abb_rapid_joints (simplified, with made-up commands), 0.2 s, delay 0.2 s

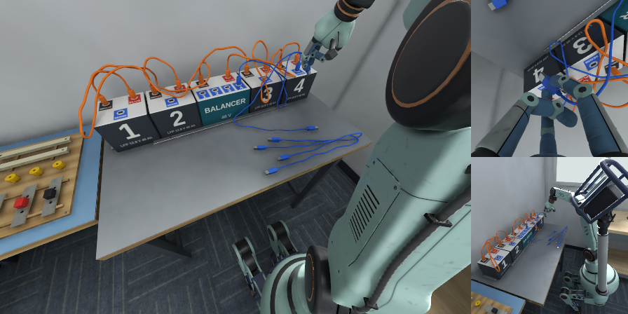R joints 40 3 76 20 69 -63, 489 -267 214, 40 -8 -91, 86 39 34, 21, tips 0 28 102, 13 2 149, -13 2 149. Torso joints 34. Base. Camera 87 180 448, 54 -24 -81, -41 -91 0
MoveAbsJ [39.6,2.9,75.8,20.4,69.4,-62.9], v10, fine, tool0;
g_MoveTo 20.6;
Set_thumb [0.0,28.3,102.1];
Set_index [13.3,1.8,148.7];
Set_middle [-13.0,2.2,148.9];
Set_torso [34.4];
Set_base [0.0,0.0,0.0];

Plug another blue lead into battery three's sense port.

MoveAbsJ [38.0,-0.6,81.0,34.9,57.7,-51.0], v300, fine, tool0;
g_MoveTo 5.8;
Set_thumb [0.0,28.0,101.5];
Set_index [-6.8,-1.2,139.2];
Set_middle [7.7,0.1,139.5];
